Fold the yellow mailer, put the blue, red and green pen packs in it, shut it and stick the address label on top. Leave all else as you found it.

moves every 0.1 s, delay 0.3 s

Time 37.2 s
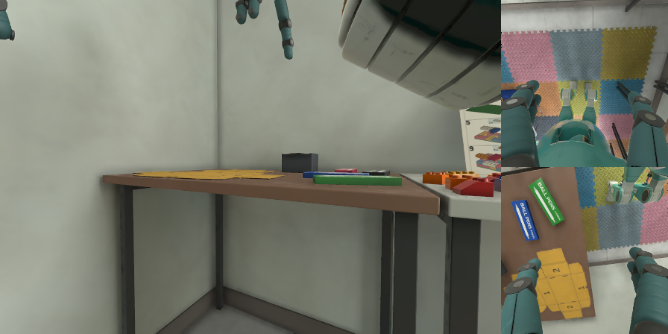C502 R509442348500600501443501418126t500425646i512574647m488574647e569417317 L432468284500600500556500583126t500575645i512426647m488426647e402428219 E445502

hold
R500498500 L500498500
R501494499e501495500 L501493500e499500502
R501488499e502488499 L501487500e499497503
R501482500e502481498 L500482499e500491503
R500478500e500477497 L500479499e501487502
R500474500e499475496 L500474500e503484502
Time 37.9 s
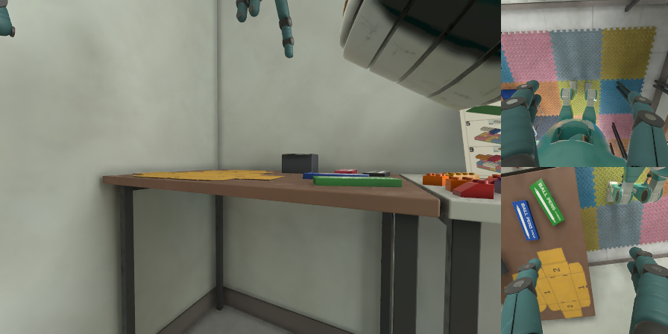C502 R510442348500600501443500418126t500425646i512574647m488574647e569418317 L432467284500600500556500583126t500575645i512426647m488426647e402430219 E445502

R500473500500500501500e499475495 L500473501501500501500e504483502
R500477500e500477496 L500477500e503483501
R500479500e500478497 L500479500500500500500e503483501
R500479500e500479498 L500480500e503483501
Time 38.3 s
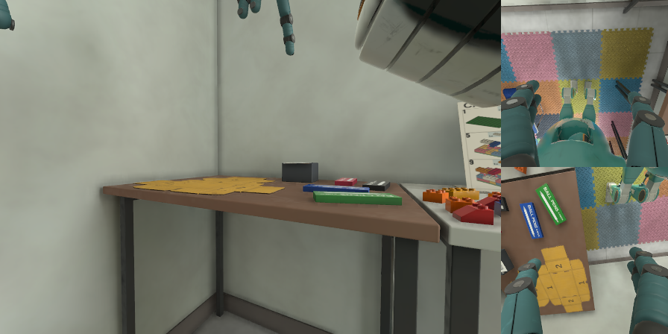C502 R510440348500600501443500418126t500425646i512574647m488574647e569417316 L432465284500600501556500583126t500575645i512426647m488426647e402433220 E445502

R500480500e501479498 L500480500e503482500
R501480500e501478498 L500480500e503482500
R501479500501500500500e501477497 L500479500e503481500
R500479500e500477497 L500478500e503481499
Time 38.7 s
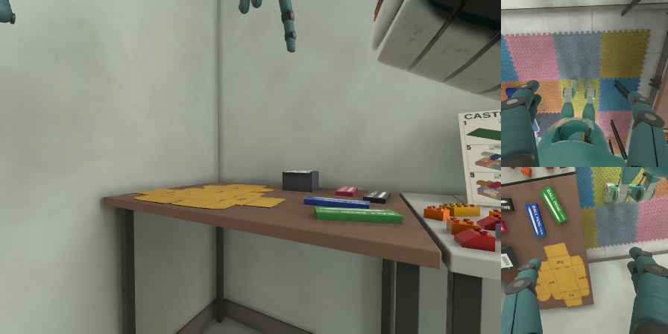C502 R511439347499600501443500418126t500425646i512574647m488574647e570415314 L433464284499600501556500583126t500575645i512426647m488426647e404434220 E445502

R500479500e500477497 L500479500e503481499
R500478500e500476497 L501478500e504480499
R500478500e500475497 L501478500e504479499
R500478500e500475496 L500478500e504479498
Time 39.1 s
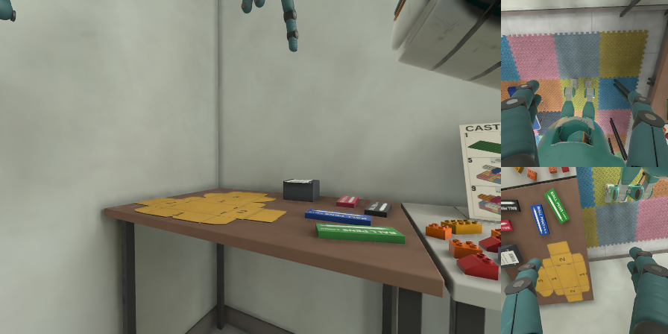C502 R512439347499600502443501418126t500425646i512574647m488574647e571415312 L434464283499600501556500583126t500575645i512426647m488426647e406435219 E445502

R500480500e501475496 L499480500e504481498
R500481500e501475496 L500481500e504481498
R499484500e501475497 L500485500e504482498
R498490501e502478499 L499491501e503487498
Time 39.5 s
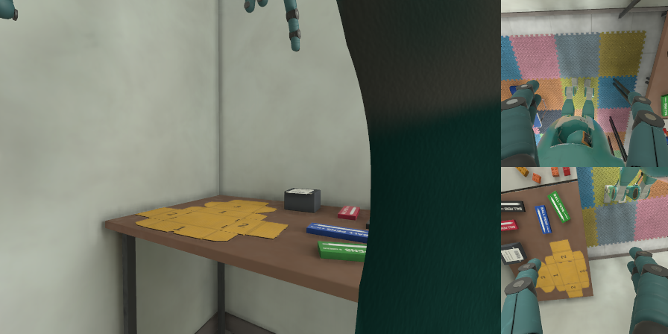C502 R513439346499600502443501418126t500425646i512574647m488574647e571414310 L435464282499600501556500583126t500575645i512426647m488426647e409436218 E445502

R498497502499500499500e500487501 L498497501
L498501501
hold
L501498500500500500500
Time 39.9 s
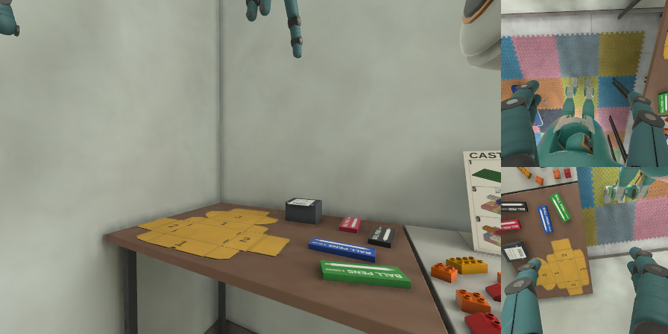C502 R513444345499600501443501418126t500425646i512574647m488574647e573414308 L436469282499600501556500583126t500575645i512426647m488426647e412439217 E445502

R501498499
E547500
hold
hold
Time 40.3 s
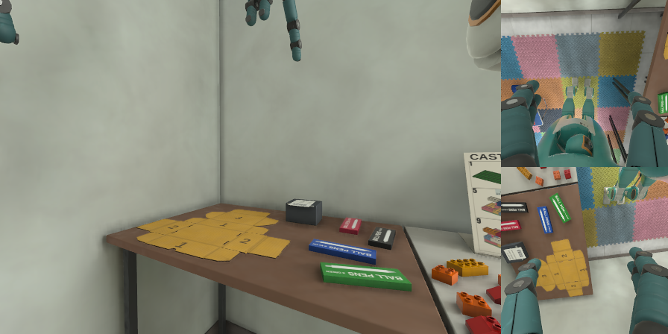C502 R513444346500600501443501418126t500425646i512574647m488574647e572413309 L435470282500600500556500583126t500575645i512426647m488426647e412439216 E445502

hold
hold
hold
hold
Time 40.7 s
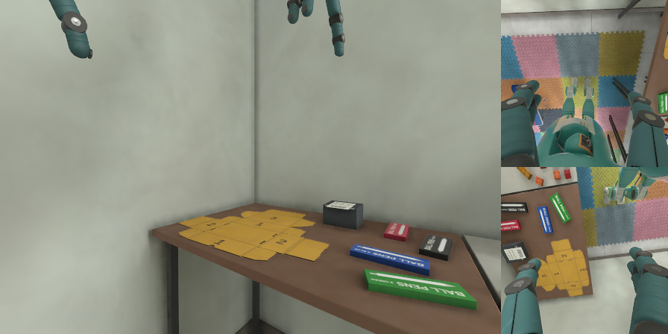C502 R531444342500600501431501428126t500425646i512574647m488574647e584413296 L445470291500600500569500573126t500575645i512426647m488426647e411439230 E454502

E498510
E491533
E483560
E479575
E481568
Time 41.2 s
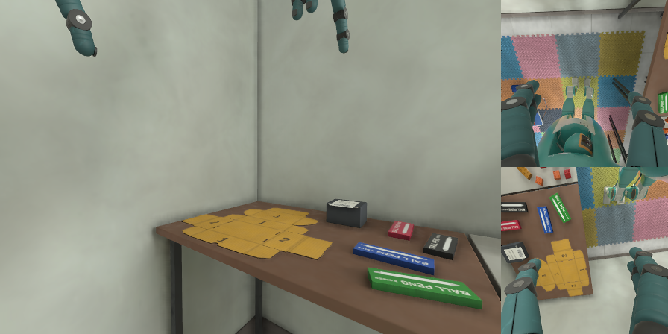C503 R532444342500600501431501428126t500425646i512574647m488574647e585412296 L445469292500600501569500573126t500575645i512426647m488426647e411438231 E454503

E487544
hold
hold
hold
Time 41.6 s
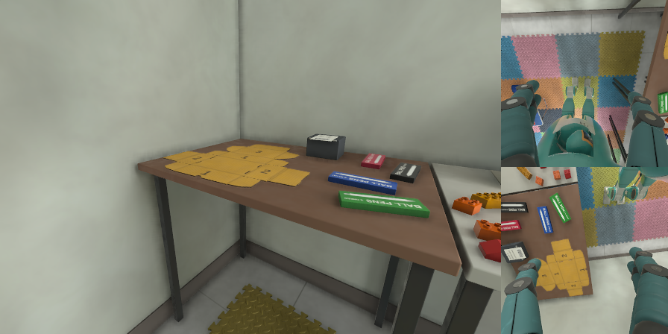C520 R522437344500600501437501423126t500425646i512574647m488574647e579406302 L440463286500600501563500578126t500575645i512426647m488426647e411432223 E449519

hold
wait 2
R500498499 L500498500
R502490498501500501500e503492496 L501490499e503495500
R504480498e505481493 L502478498501500501500e507485498
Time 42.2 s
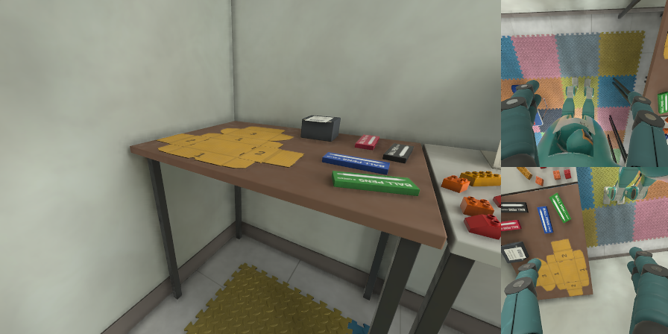C523 R521436344500600501438501422126t500425646i512574647m488574647e578405303 L439461286499600501562500579126t500575645i512426647m488426647e411431222 E448522

R504473497501500502500e504472492 L503471498e511475495
R502473498e502471493 L503472498501500501500e513474494
R501477500e499472495 L500477500e514476494
R498484502500500499500e498475497 L498485502499500499500e515480494
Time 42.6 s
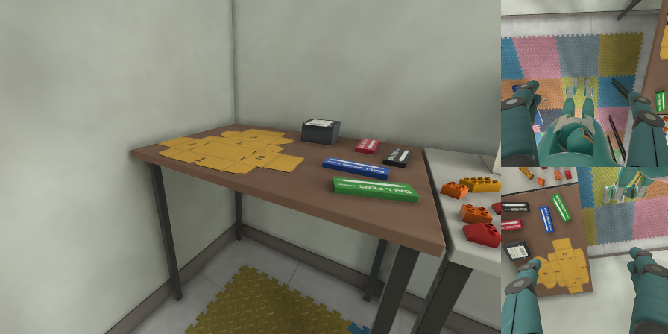C523 R522435343498600502438500422126t500425646i512574647m488574647e579406301 L440460285498600502562500579126t500575645i512426647m488426647e413433221 E448522

R495495504499500498500e495481500 L496497503e512489496
R495503505 L496505503499500498500
L497507502
hold
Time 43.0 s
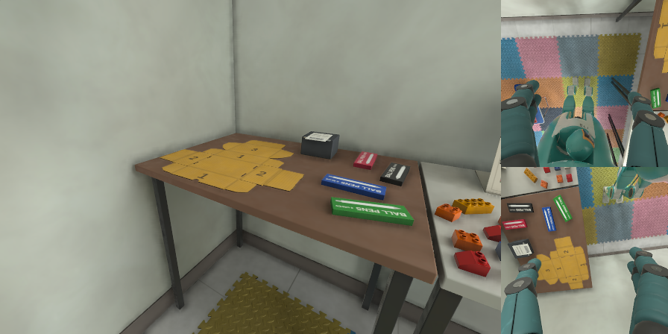C523 R523438342499600502438501422126t500425646i512574647m488574647e580407298 L441463284499600501561500579126t500575645i512426647m488426647e420435218 E448522

R501497499
hold
hold
R498500499499500501500
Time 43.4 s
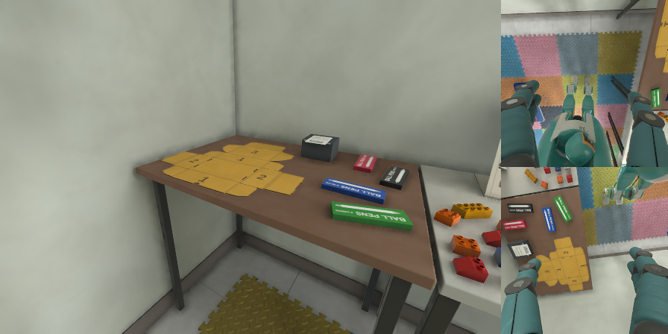C523 R522442343500600501438501422126t500425646i512574647m488574647e578406299 L440467285500600500561500579126t500575645i512426647m488426647e422437217 E448522

R495502499499499503500
R492504498498498506500e504502501
R490505496497498508500e505502500
R486506494496497510500e507503501
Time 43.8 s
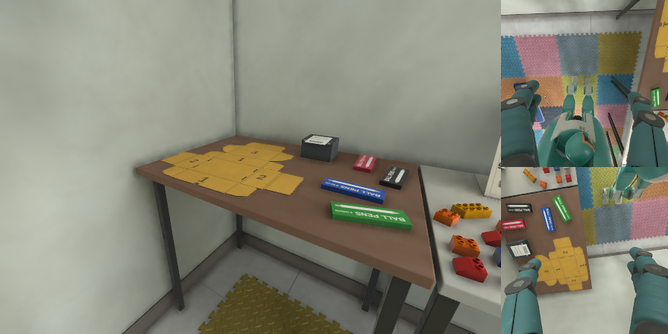C523 R521442343499600500438499421126t500425646i512574647m488574647e578406299 L440467285500600501561499579126t500575645i512426647m488426647e422436217 E448522

R482507493495497513500e509505503
R478506492494497516500e511506503
R475506490493497518500e511507504
R472503488492497520500e513508504
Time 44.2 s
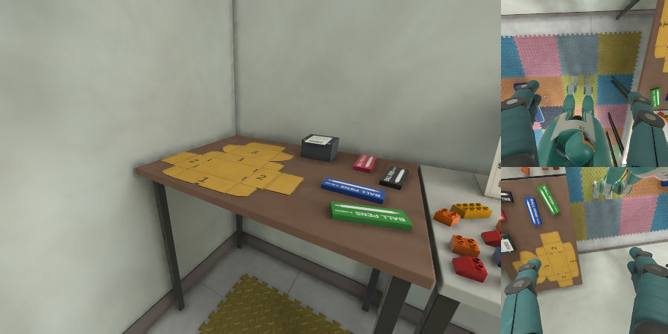C523 R516444341486599495442487419126t500425646i512574647m488574647e580407300 L440467284500600501561499579126t500575645i512426647m488426647e422436217 E448522

R470501486491498522500e513509504
R468497486490500524500e514510505
R467494486488502526500e515512506
R467489487487504527500e515513507
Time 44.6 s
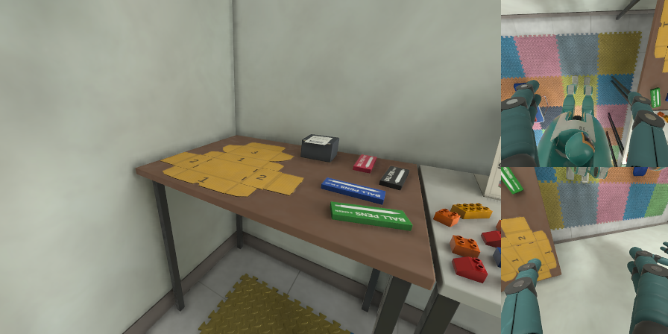C523 R504446336460590483453464420126t500425646i512574647m488574647e585410301 L440467284500600501561499579126t500575645i512426647m488426647e422436217 E448522

R468486490485506526500e514514508
R470483493483509526500e513515509
R473483498482511525500e513517509
R476484503480514523500e511518511
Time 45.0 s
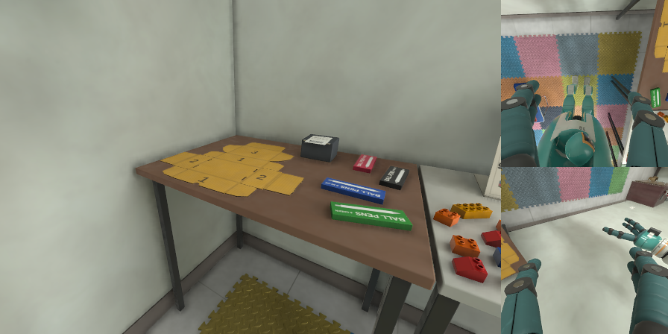C523 R488442329429564471469434431126t500425646i512574647m488574647e590415304 L440467284500600501561499579126t500575645i512426647m488426647e422436217 E448522

R478487509478516520500e510518511
R482493514477518516500e509518512
R484504519476520512500e507520513
R487513521476520508500e505520514
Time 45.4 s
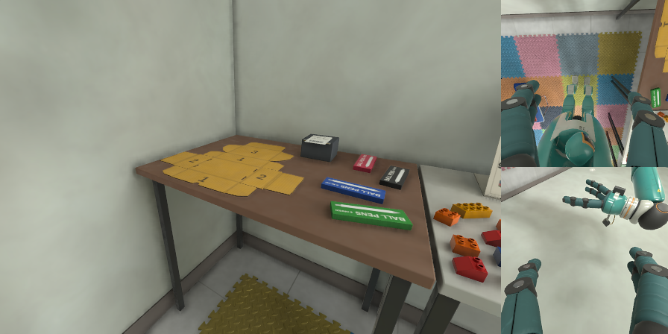C523 R476434329407526473487410458126t500425646i512574647m488574647e595422308 L440467284500600501561500579126t500575645i512426647m488426647e421436217 E448522

R488525523477520503500e502521516
R490532521479520498500
R491544518482518493500
R492549514486515489500e493523519
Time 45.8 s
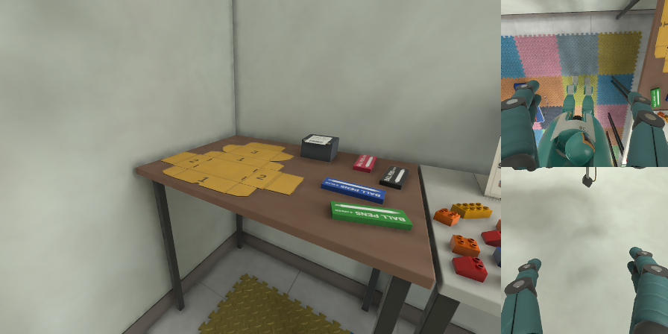C523 R470437338400505496496400495126t500425646i512574647m488574647e598430314 L440467284500600501561500579126t500575645i512426647m488426647e421437217 E448522

R493554510489513485500e489523520
R494559503493509481500e486524521
R494560496497505478500e482526522
R495561489501500475500e478526522
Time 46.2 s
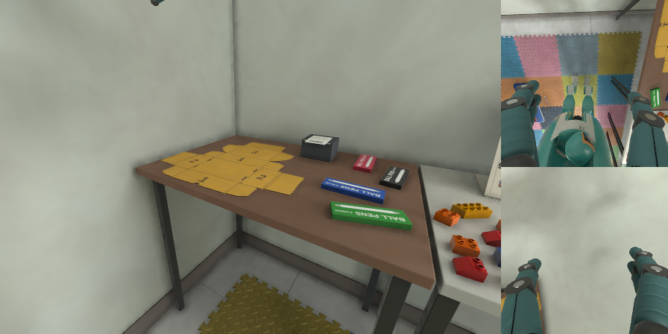C523 R466456346403518519486403522126t500425646i512574647m488574647e597440322 L440467284500600501561500579126t500575645i512426647m488426647e422436217 E448522

R496559483503495474500e475525521
R498555477505490473500e472523519
R501553471505485472500
R503549467506481473500
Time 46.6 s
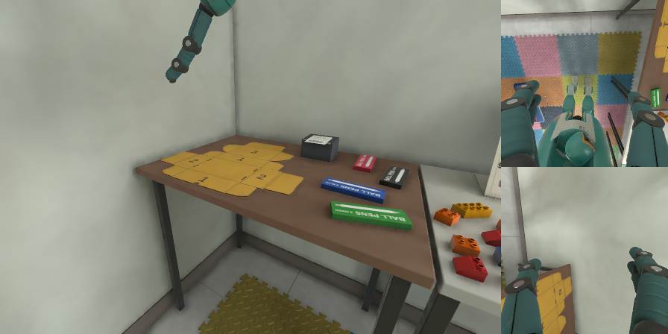C523 R464483344416549522456414526126t500425646i512574647m488574647e589451331 L440467284500600501561500579126t500575645i512426647m488426647e422436217 E448522

R506544465506479474500
R510538464506477475500
R513531465506476476500
R515526468505475478500
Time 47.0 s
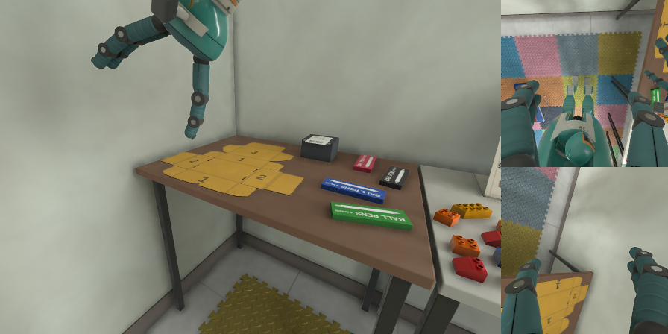C523 R465507330438578511422437505126t500425646i512574647m488574647e576461339 L440467284500600501561500579126t500575645i512426647m488426647e422436217 E448522

R515521471505476480500
R515516475504477482500
R515512479503478484500
R514509483503481486500
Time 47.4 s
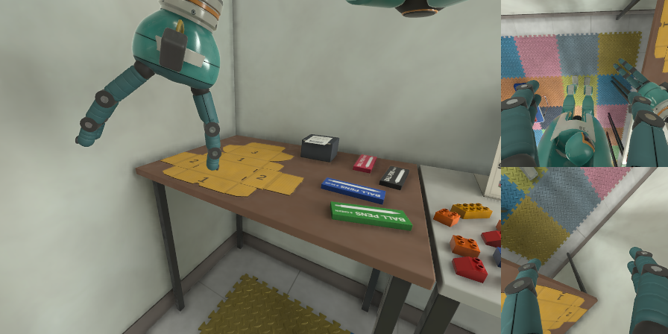C523 R471520316466594500410468469126t500425646i512574647m488574647e562467342 L440467284500600501561500579126t500575645i512426647m488426647e422436217 E448522

R513506486503484488500
R511504489502486490500
R508503492501489492500
R506502495501492495500
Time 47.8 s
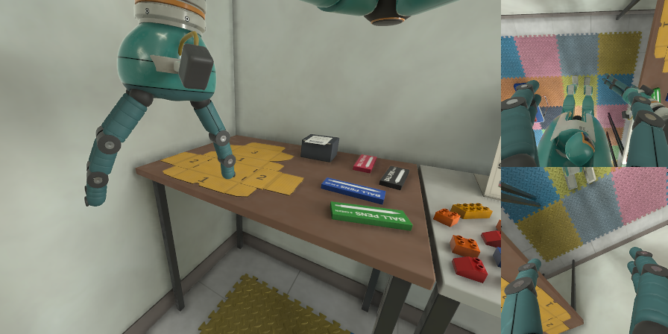C523 R478525307489599499420490441126t500425646i512574647m488574647e551469343 L440467284500600501561500579126t500575645i512426647m488426647e422436217 E448522

R503501497501495497500
R501500499
hold
hold
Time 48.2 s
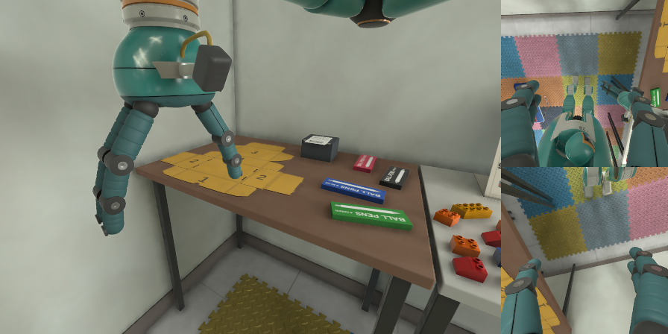C523 R482527303499600500429499429126t500425646i512574647m488574647e546470343 L440467284500600501561500579126t500575645i512426647m488426647e422436217 E448522

hold
L501500500500501499500
L503501500501502498500
L506502501501502496500
L508503502502503493500e497502497
L511503502503505491500e495502495
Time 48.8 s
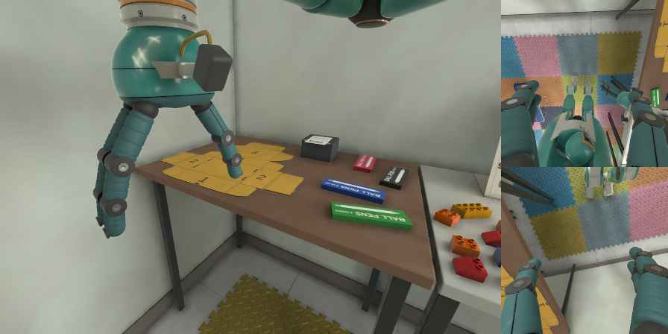C523 R482527303500600500430500429126t500425646i512574647m488574647e545470343 L441467284501600501562499579126t500575645i512426647m488426647e422436217 E448522

L514502502504506489500e494503495
L517502502505506486500e492506494
R500499500 L519500502506507484500e491506493
L521498502507507482500e490508491
